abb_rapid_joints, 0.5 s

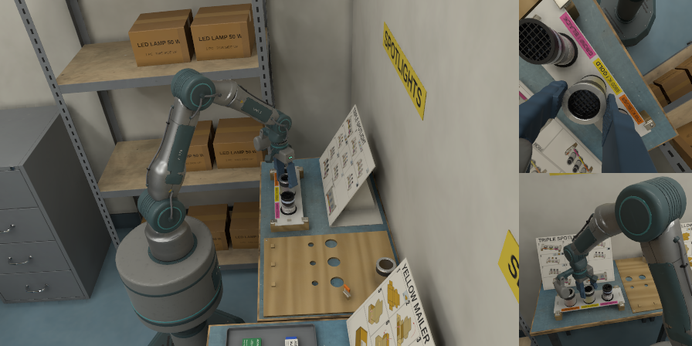R joints -32 23 112 0 46 -2, 442 257 94, -2 -1 -100, -55 83 0, 60. Torso joints 101. Base. Camera 389 -1159 1183, -2 80 -60, 99 -5 -10
MoveAbsJ [-32.0,22.8,111.8,0.1,46.4,-1.6], vmax, fine, tool0;
g_MoveTo 59.5;
Set_torso [101.3];
Set_base [0.0,0.0,0.0];

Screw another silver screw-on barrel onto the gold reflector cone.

MoveAbsJ [-30.2,25.7,107.0,0.1,47.9,60.4], vmax, fine, tool0;
g_MoveTo 53.6;
